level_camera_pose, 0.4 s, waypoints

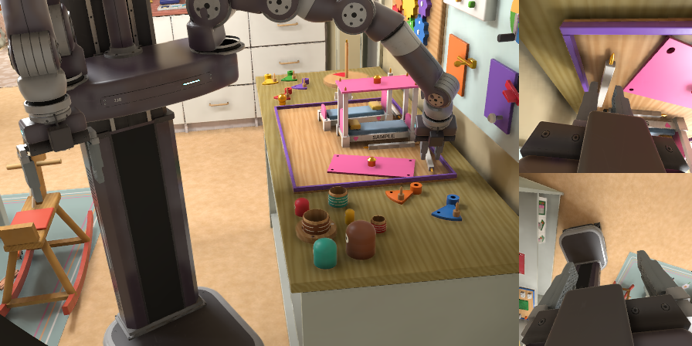R -356 413 825, 0 100 0, -84 0 -54, 94. L 404 626 1297, 6 91 42, -99 0 15, 24. Base. Camera 667, -3 45 89, 100 7 0
R411603456500600500416500446094 L601657574506591542401500515024 B500500500

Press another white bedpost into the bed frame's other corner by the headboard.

L601661574506591542401500515000
